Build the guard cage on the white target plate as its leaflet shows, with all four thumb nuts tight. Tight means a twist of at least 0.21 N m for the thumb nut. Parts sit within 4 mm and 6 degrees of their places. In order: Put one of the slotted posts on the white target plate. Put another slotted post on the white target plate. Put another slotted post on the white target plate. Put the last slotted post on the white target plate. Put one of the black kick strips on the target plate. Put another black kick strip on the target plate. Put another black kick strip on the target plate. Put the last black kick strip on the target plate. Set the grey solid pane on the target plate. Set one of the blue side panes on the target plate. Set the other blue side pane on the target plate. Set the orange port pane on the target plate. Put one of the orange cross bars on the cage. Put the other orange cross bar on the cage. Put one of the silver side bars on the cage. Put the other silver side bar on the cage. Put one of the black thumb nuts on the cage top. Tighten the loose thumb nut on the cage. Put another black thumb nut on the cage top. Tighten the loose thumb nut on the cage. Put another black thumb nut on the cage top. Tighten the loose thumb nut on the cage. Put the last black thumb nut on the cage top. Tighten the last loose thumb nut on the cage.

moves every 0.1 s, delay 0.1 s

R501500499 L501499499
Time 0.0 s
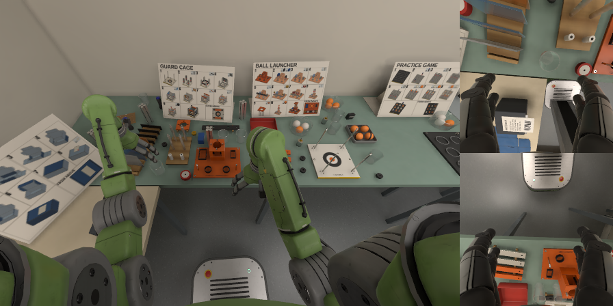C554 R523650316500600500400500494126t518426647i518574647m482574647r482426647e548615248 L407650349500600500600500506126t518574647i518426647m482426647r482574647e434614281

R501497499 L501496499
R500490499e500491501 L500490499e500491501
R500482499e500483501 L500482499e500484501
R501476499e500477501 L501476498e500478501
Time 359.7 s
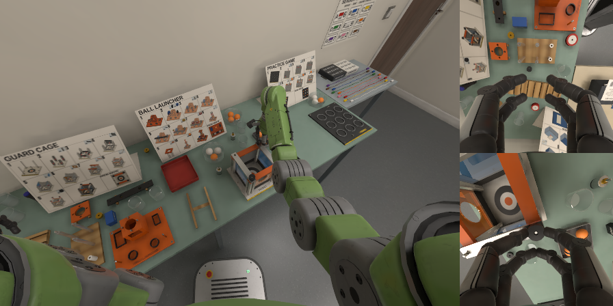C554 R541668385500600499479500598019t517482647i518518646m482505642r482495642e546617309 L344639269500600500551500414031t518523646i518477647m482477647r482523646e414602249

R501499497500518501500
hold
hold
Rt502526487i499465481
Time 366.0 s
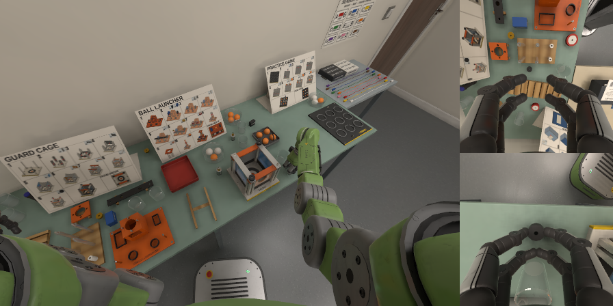C554 R582703368500600500417500445020t518482646i518518646m482505642r482494642e563628294 L344639269500600500551500414031t518523646i518477647m482477647r482523646e413602249

R498450498500495500500t500518493i500475489m500489495r500511495
R494449495500485500500t500517493i500476490m500490495r500510496
R490454492499472500500m500491496r500509496
R486460490499461500500t500516494i500477491
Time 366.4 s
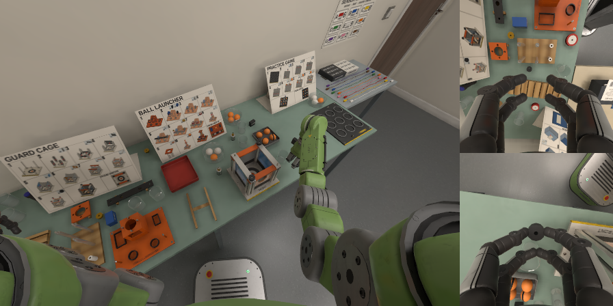C554 R581686367500600501423501436020t518482646i518518646m482505642r482494642e562627292 L344639269500600500551500414031t518523646i518477647m482477647r482523646e413602249

R484464488499455500500m500492496
R483467487499452500500i500478491r500508496
R482468487499451500500t500515494
R482474487498451500500i500478492m500493497r500507497
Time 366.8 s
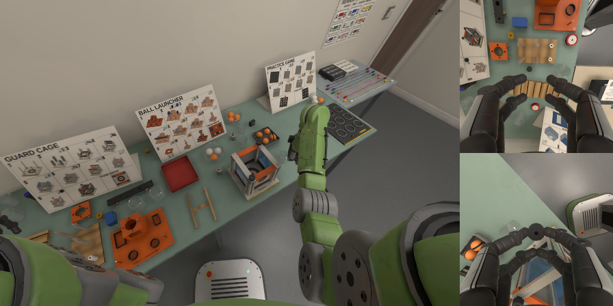C554 R573668362500600501485501401020t518482647i518519647m482505642r482494642e559623287 L344639270500600500551500414031t518523646i518477647m482477647r482523646e413602249

R483482487498451500500i500479492
R483490487499451501500
R483495487499451501500t500514495r500506497
R483498487499451500500i500480492m500494497
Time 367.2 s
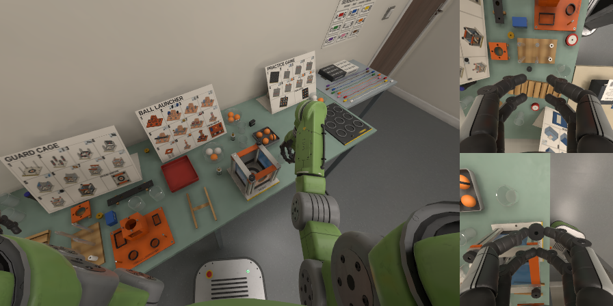C554 R565661356500600500556500417021t518482647i518519647m482506643r482494642e555617283 L344639270500600500551500414031t518523646i518477647m482477647r482523646e413602249

R483500486500452500500
R484500487500454501500
R485500488500457500500
R489504491499467500500t500513495i500481493m500495498r500505498
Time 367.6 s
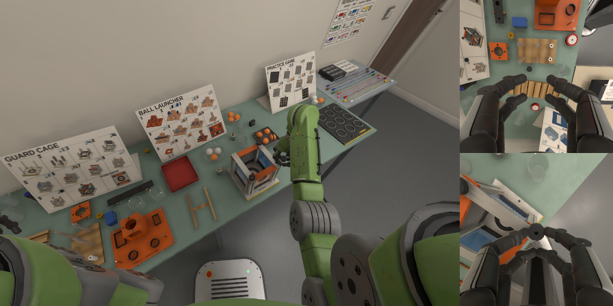C554 R558661351500600500596500473021t518482647i518519647m482506643r482494642e552615276 L344639270500600500551500414031t518523646i518477647m482477647r482523646e413602249

R493507494499479500500
R498505497500490501500
hold
hold
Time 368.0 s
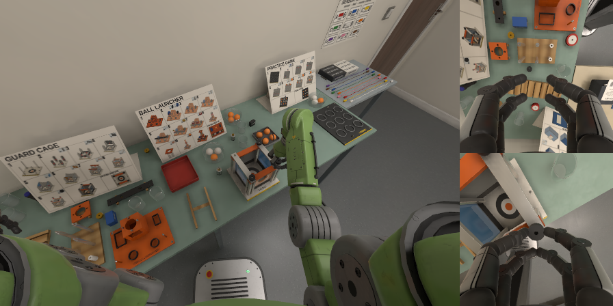C554 R555663349500600500600500501021t518482647i518519647m482506643r482494643e551615274 L344639270500600500551500414031t518523646i518477647m482477647r482523646e414602249

hold
R501500498
R500502499
R500504499
R501505499
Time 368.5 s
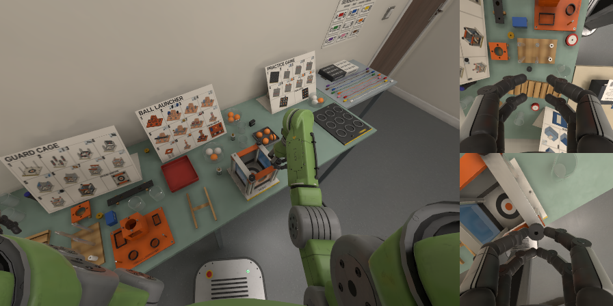C554 R555663349500600500600500501021t518482647i518519647m482506643r482494643e551615273 L344639270500600500551500414031t518523646i518477647m482477647r482523646e413602249

R502504499500500500500
R501504499
R501504499
R501504499
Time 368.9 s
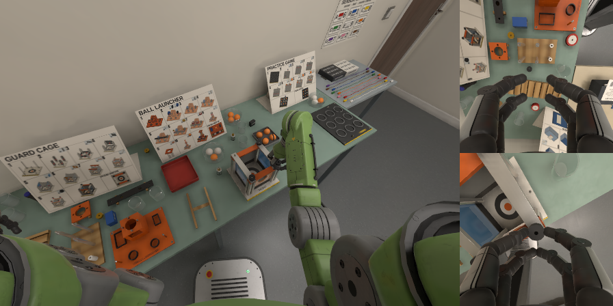C554 R555666349500600500600500501021t518482647i518519647m482506643r482494643e551616273 L344639270500600500551500414031t518523646i518477647m482477647r482523646e413602249

R501503499
R501502499
hold
hold
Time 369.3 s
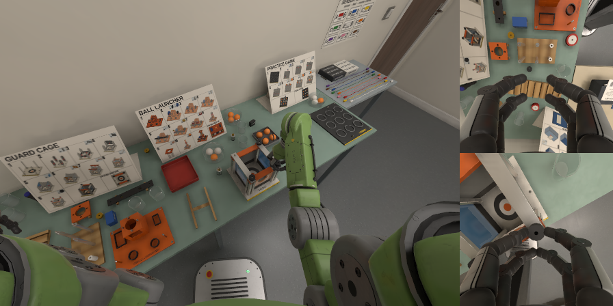C554 R555667349500600500600500501021t518482647i518519647m482506643r482494643e551617273 L344639270500600500551500414031t518523646i518477647m482477647r482523646e414602249

R499501499500511500500
R497501499500524500500
R495501500500538500500e498501502 Le500501500
R494501502500548500500
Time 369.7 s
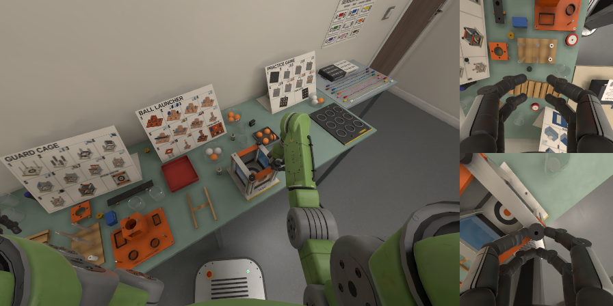C554 R554667350500600500599500484021t518482647i518519647m482506643r482494643e551618273 L344639270500600500551500414031t518523646i518477647m482477647r482523646e413602249

R494501503500553500500
R495501505500555501500
R496501506500555501500
R498501507500554500500
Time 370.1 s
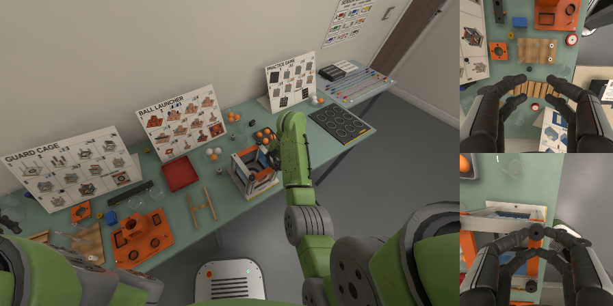C554 R551668352500600500551500414021t518482647i518519647m482506643r482494643e550620276 L344640270500600500551500414031t518523646i518477647m482477647r482523646e413603249

R500501507500554500500
R501500507500554501500
R503501507500554501500
R505501507500554500500
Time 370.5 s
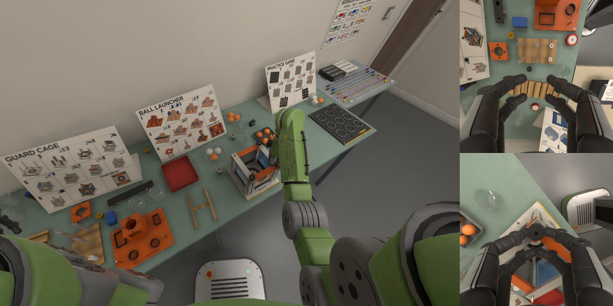C554 R550668355500600500473500404021t518482647i518519647m482506643r482494643e550623280 L344640270500600500551500414031t518523646i518477647m482477647r482523646e414603249

R506500506500554500500
R507500505500554500500
R508501504500554500500
R509500502501554500500
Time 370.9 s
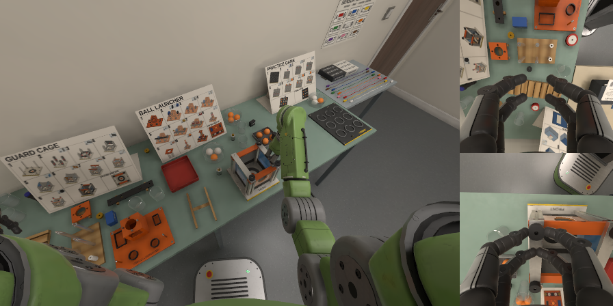C554 R553668358500600500411500454020t518482647i518519647m482506643r482494643e551626284 L344640270500600500551500414031t518523646i518477647m482477647r482523646e413603249

R510500500501555500500
R510501498500554500500
R509500497500554500500
R509500495500554500500
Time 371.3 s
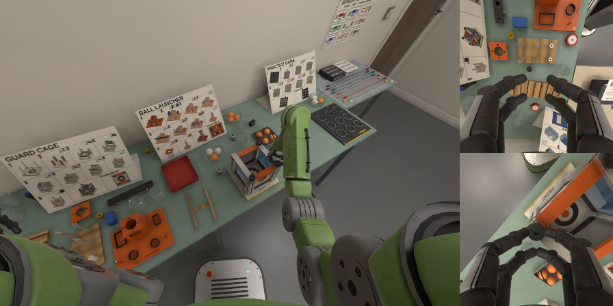C554 R556668358500600500406500534020t518482647i518519647m482506643r482494643e552629285 L344640270500600500551500414031t518523646i518477647m482477647r482523646e413603249

R508500494500554500500
R506500493500554500500
R505500492501554500500
R503500491500554500500
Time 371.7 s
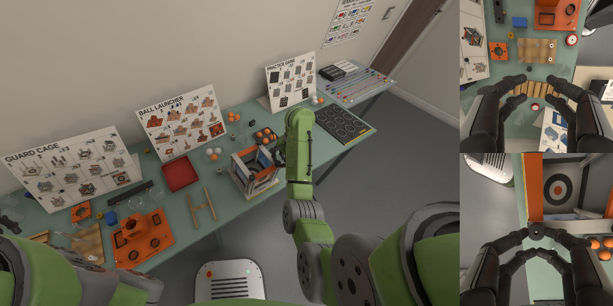C554 R559668355500600500460500592020t518482647i518519647m482506643r482494643e553632284 L344640270500600500551500414031t518523646i518477647m482477647r482523646e413603249

R502500491500554500500
R500500491500554500500
R498500491500554500500
R497500492500550500500i499481493
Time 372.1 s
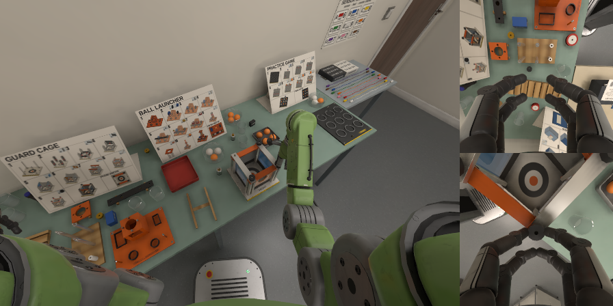C554 R559668352500600500540500592020t518482647i518519647m482506643r482494643e553633281 L344640270500600500551500414031t518523646i518477647m482477647r482523646e414603249

R498500495500531500500i499481493
R500500498500511500500i499481493
R501500499500502500500i499482493
Ri499482493
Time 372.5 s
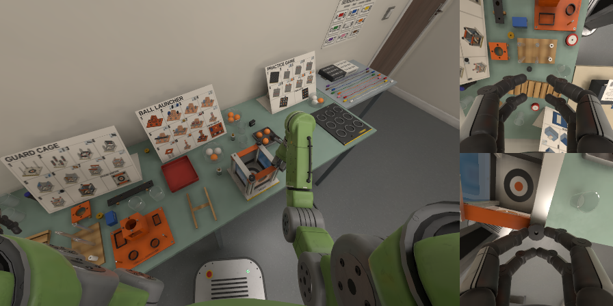C554 R558668351500600500571500570020t518482647i518519647m482506643r482494643e552633279 L344640270500600500551500414031t518523646i518477647m482477647r482523646e413603249

Rt500510496i499486495m500496498r500503498
R502500499500498500500t500503499i500495499m500499500r500501500
R502500500500495500500t500499500i500501500m500501500r500499500
R503500501500487500500t500499500i500501500r500499500
R504500502500476500500t500499500i500502500m500502500r500498500
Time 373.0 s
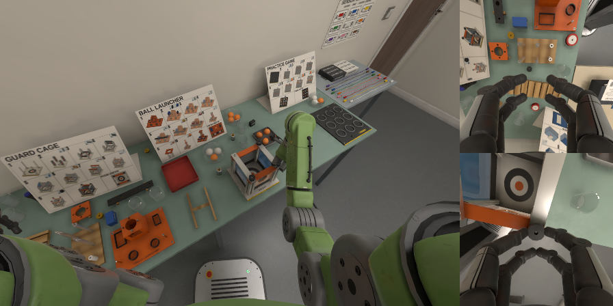C554 R558668351500600500569500573023t518481647i518519647m482507643r482493643e552633279 L344640270500600500551500414031t518523646i518477647m482477647r482523646e413603249

R505500504500463500500t500498500i500502500m500503500r500498500
R504500506500452500500t500495500i500505500m500508501r500492501
R503499507500447500500i500504499m500512502r500489502
R501499507500446500500t500498500i500501500m500511503r500489503
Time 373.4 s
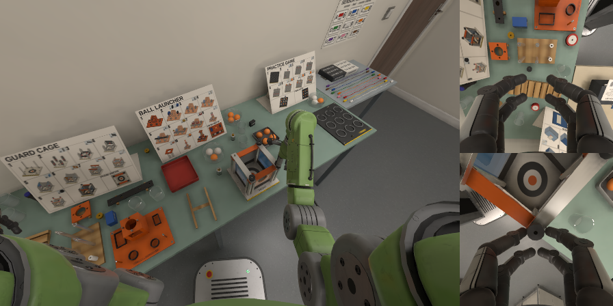C554 R559668353500600500523500597029t518478647i518522647m482510643r482490643e553631280 L344640270500600500551500414031t518523646i518477647m482477647r482523646e413603249

R499500507500446500500t500501499m500508502r500492502
R497500507500445500500t500502500i500499500m500505502r500495502
R496499506500446500500t500501500m500503501r500497501
R494499505500446501500
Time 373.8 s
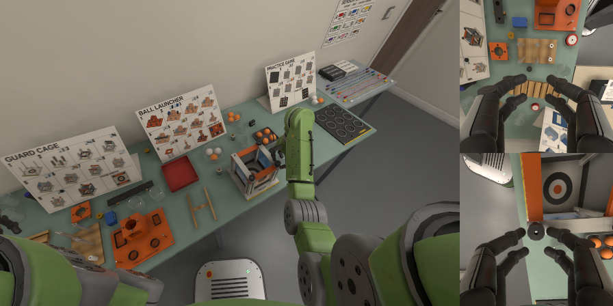C554 R559668356500600500453500588032t518476647i518524647m482521646r482479646e553627283 L344640270500600500551500414031t518523646i518477647m482477647r482523646e413603249

R493500503500446501500m500501500
R493499501501446500500
R493499500501446500500
R493499498500446500500
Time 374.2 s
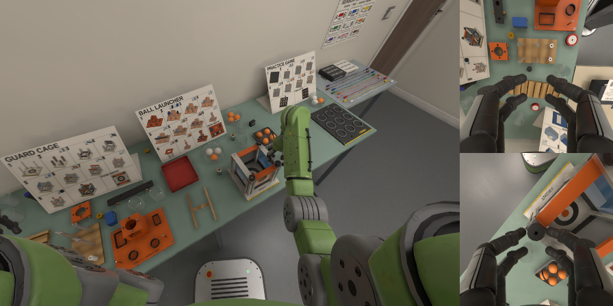C554 R555668358500600500401500516031t518476647i518524647m482523647r482477647e552624283 L344640270500600500551500414031t518523646i518477647m482477647r482523646e413603249

R493500496500446500500
R493500495500446500500
R494500494500446500500
R496499493500446500500
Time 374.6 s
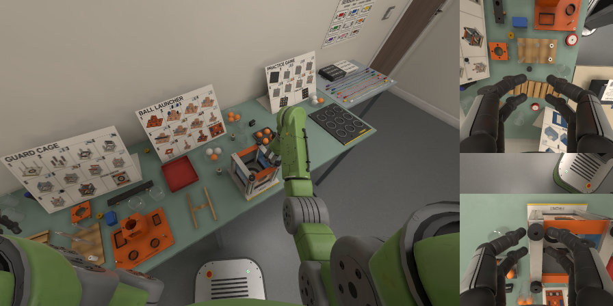C554 R552668357500600500421500439031t518476647i518524647m482523647r482477647e550621282 L344640270500600500551500414031t518523646i518477647m482477647r482523646e413603249

R498499491500446500500
R499500490500446500500
R500500491500446500500
R502500491500446500500
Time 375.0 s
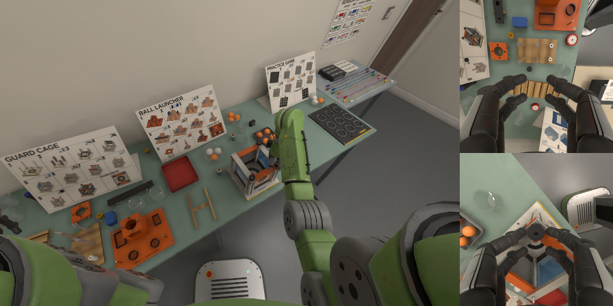C554 R550668354500600500491500400031t518476647i518524647m482523647r482477647e550619278 L344640270500600500551500414031t518523646i518477647m482477647r482523646e413603249

R504499491500446500500
R506499492499446501500
R507500493499446500500
R508500494500446500500
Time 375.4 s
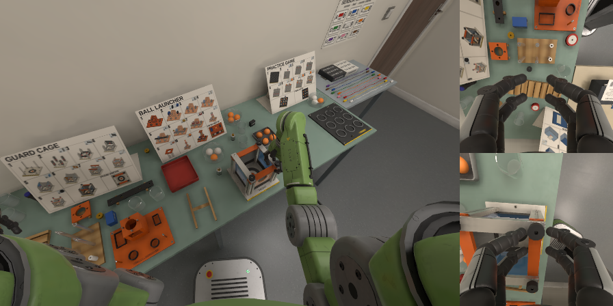C554 R551668351500600500558500419031t518476647i518524647m482523647r482477647e550616274 L344640270500600500551500414031t518523646i518477647m482477647r482523646e413603249

R509500495500446500500
R509499497500450500500
R506499499500469500500e501499500
R503500500500489500500
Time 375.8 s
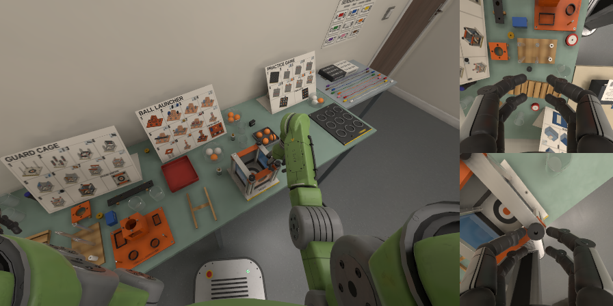C554 R554668349500600500600500495031t518476647i518524647m482523647r482477647e551612272 L344640270500600500551500414031t518523646i518477647m482477647r482523646e413603249

hold
R501499499
Rt500503500i500497500m500497500r500503500
Rt500505500i500495500m500495500r500505500
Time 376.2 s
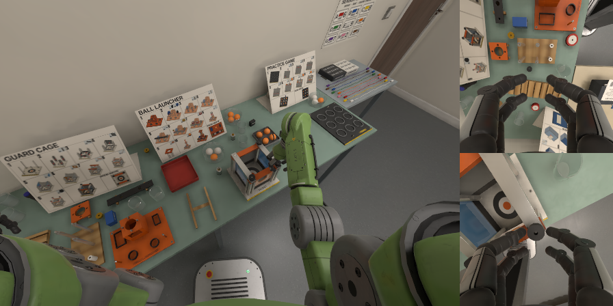C554 R555667349500600500600500505031t518477647i518524647m482523647r482477647e551612273 L344639270500600500551500414031t518523646i518477647m482477647r482523646e413602249

R501500499500502500500t500505500i500495500
R500500499500503500500t500505500i500495500m500495500r500505500
R500499500500504501500t500502499i500498499m500499499r500501499
R500500500500508501500t500510496i500485494m500487495r500513495
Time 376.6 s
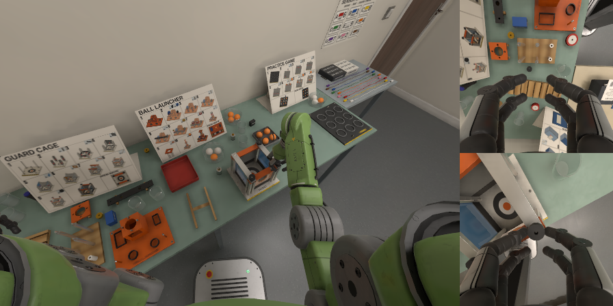C554 R555667349500600500600500502023t518481647i518520647m482518647r482483647e551612273 L344639270500600500551500414031t518523646i518477647m482477647r482523646e413602249

R499500499500513500500t500518492i500473488m500477489r500523489
R497499500501523500500t500521490i500470485m500474487r500526487
R496499500501534500500t500520491i500471486m500484492r500516492
R495499502500544500500i500472487m500486494r500514494
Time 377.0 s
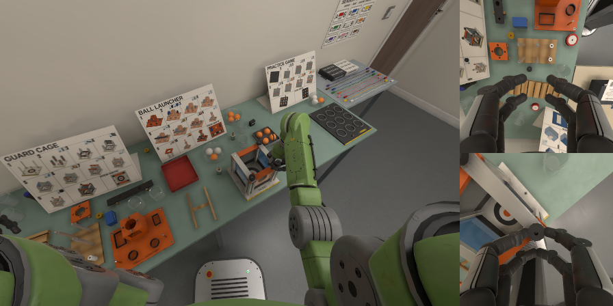C554 R554667349500600500598500481020t518482646i518518646m482506641r482495641e551614273 L344639270500600500551500414031t518523646i518477647m482477647r482523646e413602249

R494499503500551500500t501519492i500473488m500487494r500513494
R495499505500555500500i500474488m500488494r500512494
R496499506500556500500t500517493i500475489m500489494r500511494
R498499507500556500500i500476490m500490495r500510495
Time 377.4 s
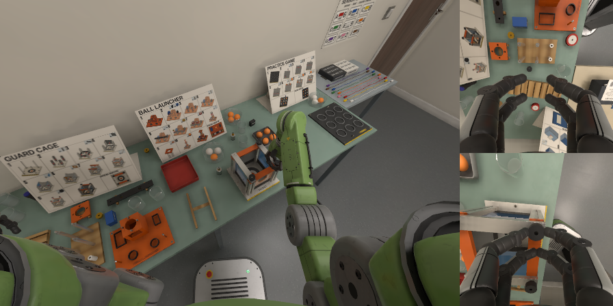C554 R551667351500600500560500420020t519482646i518518646m482506642r482495642e550617275 L344639270500600500551500414031t518523646i518477647m482477647r482523646e413602249

R500499508500556500500t500516494
R501499508501556500500i500477491m500491496r500509496
R503499507501556500500
R505499507500556500500t500515494i500478491m500492496r500508496
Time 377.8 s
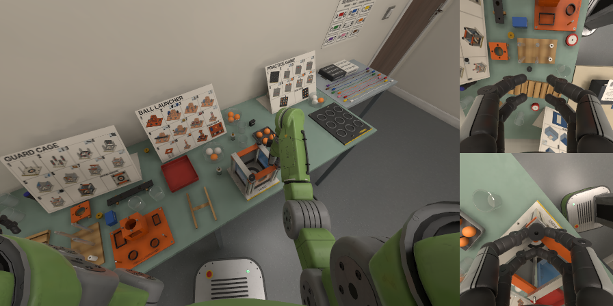C554 R550667355500600500480500402020t518482646i518518646m482506642r482494642e550621279 L344639270500600500551500414031t518523646i518477647m482477647r482523646e413602249

R506499506500556500500t500514495i500479492m500493497r500507497
R508499505500556500500i500480492m500494497r500506497
R509500503500555500500t500513495
R509500501500555500500i500481493m500495498r500505498
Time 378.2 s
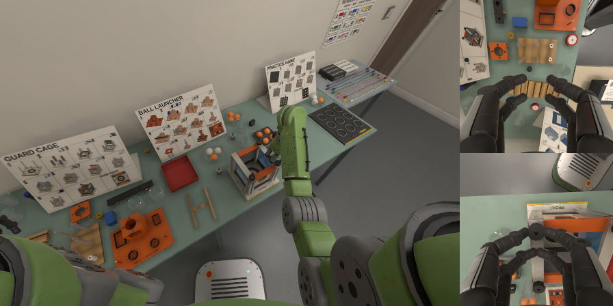C554 R552667358500600500413500451020t518482647i518518647m482506642r482494642e551624283 L344639270500600500551500414031t518523646i518477647m482477647r482523646e413602249

R509499500500556500500t500512495i500482493
R509500498500556500500m500496498r500504498
R509500496500556500500
R508499494500556500500
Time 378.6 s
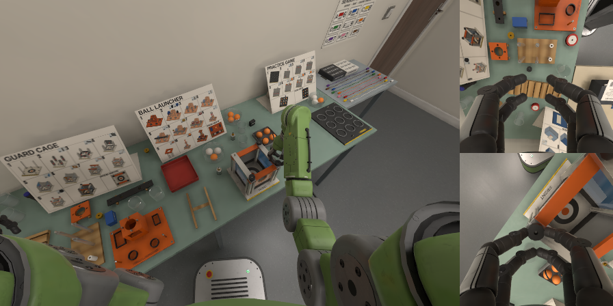C554 R556667358500600500409500541020t518482647i518518646m482506643r482494643e552627284 L344639270500600500551500414031t518523646i518477647m482477647r482523646e413602249

R507499493500556500500e502502497
R506500492500556500500e501499494
R504500491500556500500e500498492 Le500501500
R502499490500556500500t501514495i500482493m500494498r500506498
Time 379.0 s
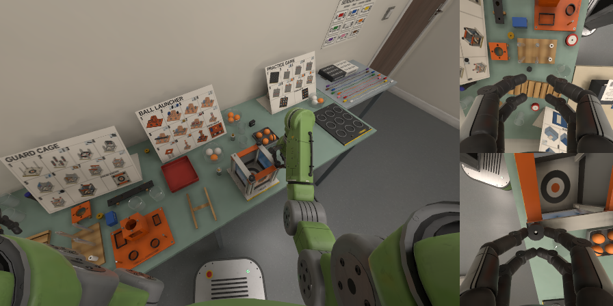C554 R559669355500600500471500596020t518482647i518518646m482506642r482494642e553630282 L344640270500600500551500414031t518523646i518477647m482477647r482523646e413603249

R500499491500556500500
R499500491500556500500
R497500492500552500500
R498500495500533500500t500513495m500495497r500505497
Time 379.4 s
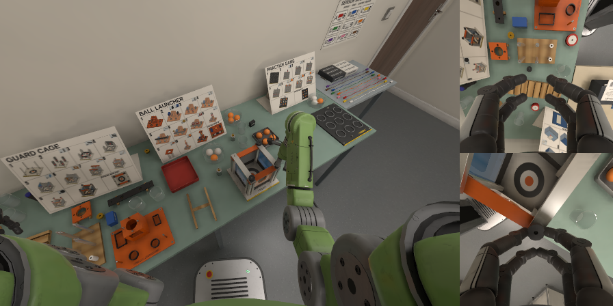C554 R559669352500600500542500591020t519482647i518518646m482506643r482494643e553633280 L344641270500600500551500414031t518523646i518477647m482477647r482523646e413604249

hold
Rt500512496i500483494m500496498r500504498
hold
Rt500509497i500487496m500497499r500503499
R501499499500499500500t500503499i500496499m500499500r500501500
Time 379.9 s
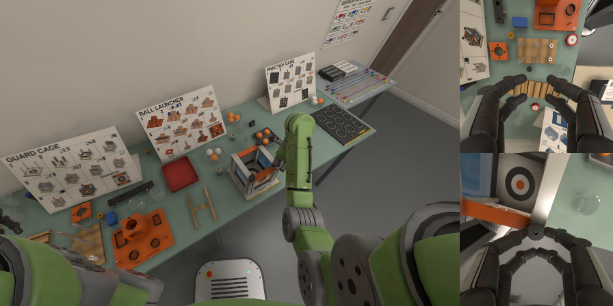C554 R558669351500600500567500575021t518482647i518518647m482506643r482494643e552634279 L344641270500600500551500414031t518523646i518477647m482477647r482523646e413604249

R501499500500495500500t500499500i500501500m500501500r500499500
R502500501500486500500i500501500
R503500502500476500500t500498500i500501500m500502500r500498500
R504500504500463500500t500498500i500502500m500502500r500498500
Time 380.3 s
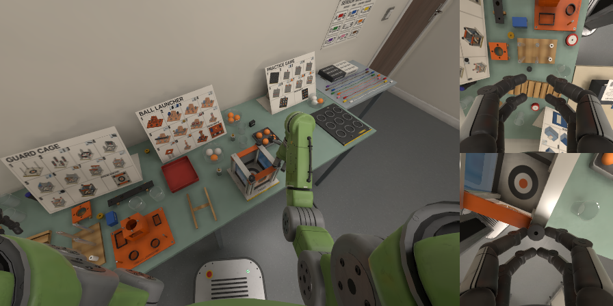C554 R558669351500600500555500584024t519480647i518520647m482508643r482493643e552633279 L344640270500600500551500414031t518523646i518477647m482477647r482523646e413604249

R503499506500452500500t500495500i500505500m500508501r500492501
R502499508500447500500t500496499i500505499m500511502r500489502
R500500508500446501500t500498500i500502500m500511503r500489503
R499500507500447501500t500501500i500499500m500508503r500491503
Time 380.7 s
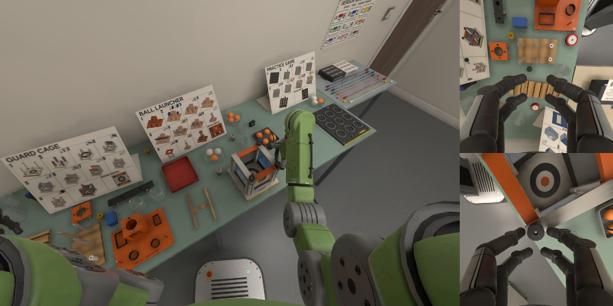C554 R559669354501600500496500600033t519475647i518524647m482514644r482486644e553631281 L344640270500600500551500414031t518523646i518477647m482477647r482523646e413604249

R498499506501447500500m500505502
R496499505501446500500
R494499504500446500500m500502500r500498500
R493499503500446500500
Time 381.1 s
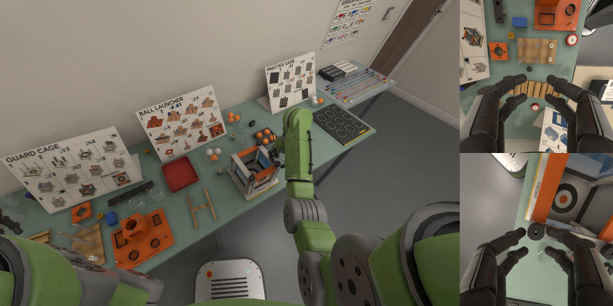C554 R557669357500600500419500558031t519476647i518523647m482522647r482478647e552627283 L344640270500600500551500414031t518523646i518477647m482477647r482523646e413604249

R492499501500446500500
R493500499500447500500
R493500498500447500500
R493500496500447500500
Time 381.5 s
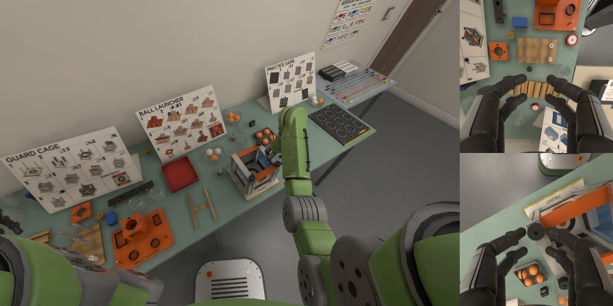C554 R554669358500600500400500491031t519476647i518523647m482523647r482477647e551624283 L344641270500600500551500414031t518523646i518477647m482477647r482523646e413604249

R494499494500446501500
R495499493500446501500
R496500493500446500500
R498500492500446500500
